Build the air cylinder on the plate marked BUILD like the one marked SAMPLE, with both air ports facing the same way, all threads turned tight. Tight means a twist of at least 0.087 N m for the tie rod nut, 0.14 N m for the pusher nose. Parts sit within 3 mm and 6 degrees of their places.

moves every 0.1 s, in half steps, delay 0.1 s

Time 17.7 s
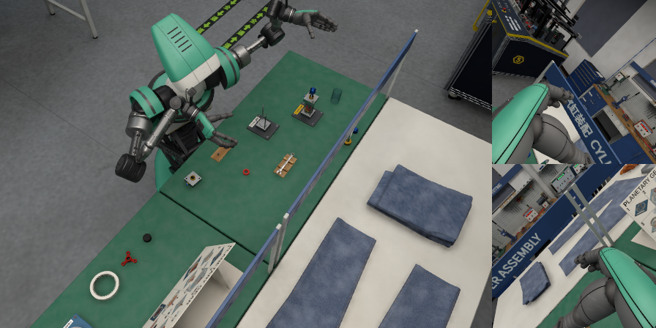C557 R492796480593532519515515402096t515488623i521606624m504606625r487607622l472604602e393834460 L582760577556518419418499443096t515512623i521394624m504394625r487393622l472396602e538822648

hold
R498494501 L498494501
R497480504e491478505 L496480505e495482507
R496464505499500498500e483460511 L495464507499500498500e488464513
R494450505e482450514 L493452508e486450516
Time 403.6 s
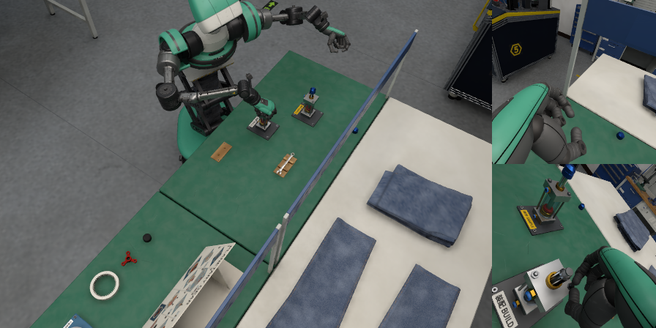C557 R529863550500600500600500494000t517537606i518557608m507545564r490543557l478542552e422828548 L618827620517567428403500477007t518469607i518437608m506457574r490459566l479461560e571847716

R496508502501512502500
R496508502501508502500
hold
hold
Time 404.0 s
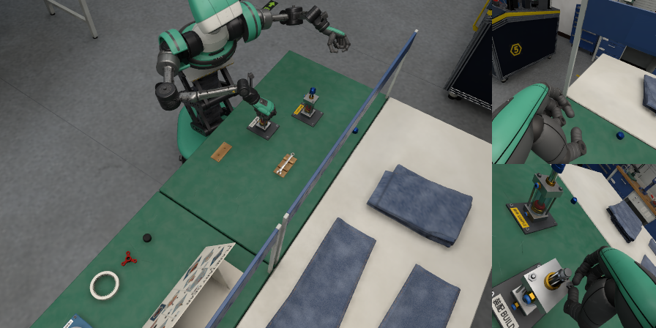C557 R529863550500600500599500485000t518537605i518556608m507545563r490543556l478542551e422827548 L618827620517567428403500477007t518469607i518437608m506457574r490459566l479461560e571847716

R501502506498494501500t502515491i504483489
R505498509499486503500t501505498i501494497
R505494509501470502500t500499500i500501500e507500501
R503490510502450499500t500498500e512506501
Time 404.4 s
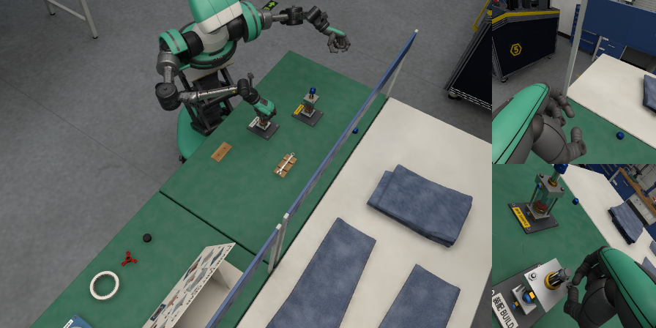C557 R529863550500600500599500489000t518537606i518556608m507545563r490543556l478542551e422827548 L618827620517567428403500477007t518469607i518437608m506457574r490459566l479461560e571847716

R503490510500430500500t500497500i500502500e526514503
R503494505500418500500t500497500i500503500e543520505
R503500501502412499500t499496500i499505499m500499505r500498503l501498504
R502504499502410499500m500498507r500499503l500499503
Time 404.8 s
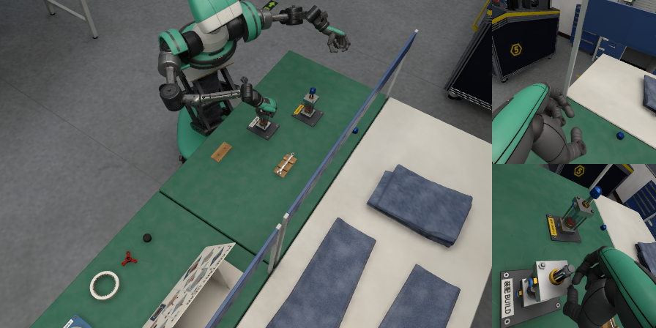C557 R530861552499600500593501536002t518534606i518558608m507545563r490543556l478542551e428830549 L618826620517567428403500477007t518469607i518437608m506457574r490459566l479461560e571847716

R500508500500418500500m500498507r500498506l501498506
R501510502499432498500t500499501i500501500m500500506r500499503l500500503
R501506502499460498500m500500504l500500503
Rr500500502l500500502
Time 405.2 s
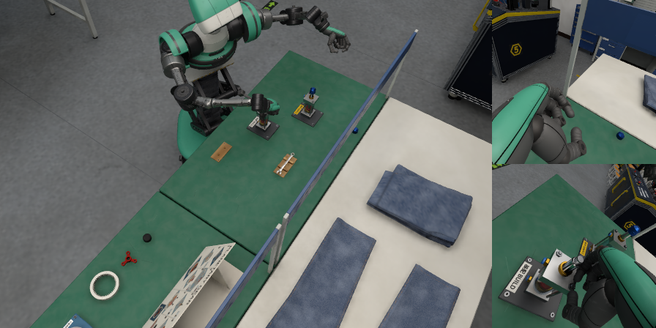C557 R530863552500600500556500583006t517532606i518563608m507543571r490541561l478540556e442832552 L618827620517567428403500477007t518469607i518437608m506457574r490459566l479461560e571847716

Rm500500502
hold
Rr500500502l501500501
hold
R500496500500506500500r500500502e492492497
